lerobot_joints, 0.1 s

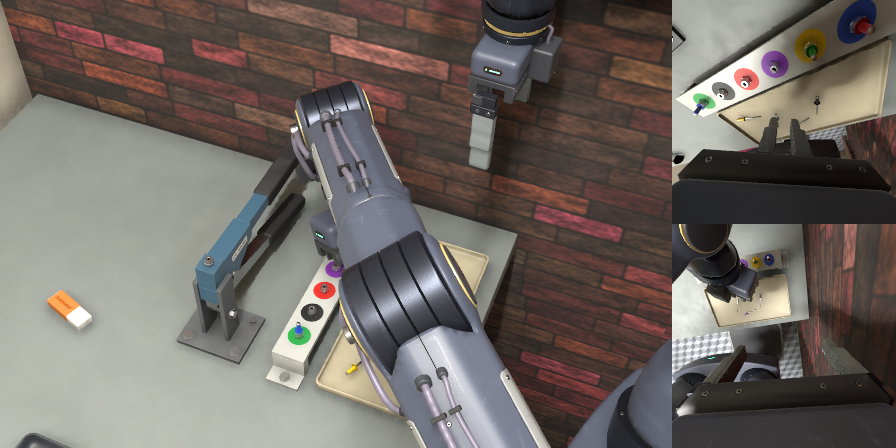R joints -3 -4 3 98 -20 88 8, 349 -278 1032, 0 0 -100, 0 -100 0, 110. L joints -39 75 10 43 -15 100 23, 425 -159 833, -37 19 -91, -47 -88 1, 18. Torso joints 399. Camera 151 464 1688, 32 -60 -74, -89 -46 -2
{"right_j1.pos": -3.4, "right_j2.pos": -3.7, "right_j3.pos": 3.2, "right_j4.pos": 98.2, "right_j5.pos": -19.7, "right_j6.pos": 88.1, "right_j7.pos": 7.7, "right_grip.pos": 100, "left_j1.pos": -38.7, "left_j2.pos": 75.1, "left_j3.pos": 10.4, "left_j4.pos": 42.7, "left_j5.pos": -15.1, "left_j6.pos": 100.3, "left_j7.pos": 23.2, "left_grip.pos": 16, "t1.pos": 399.4}

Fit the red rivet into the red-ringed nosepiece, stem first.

{"right_j1.pos": -3.4, "right_j2.pos": -3.7, "right_j3.pos": 3.2, "right_j4.pos": 98.2, "right_j5.pos": -19.7, "right_j6.pos": 88.1, "right_j7.pos": 7.7, "right_grip.pos": 100, "left_j1.pos": -40.4, "left_j2.pos": 72.4, "left_j3.pos": 10.3, "left_j4.pos": 43.7, "left_j5.pos": -17.5, "left_j6.pos": 93.6, "left_j7.pos": 21.4, "left_grip.pos": 16, "t1.pos": 399.4}
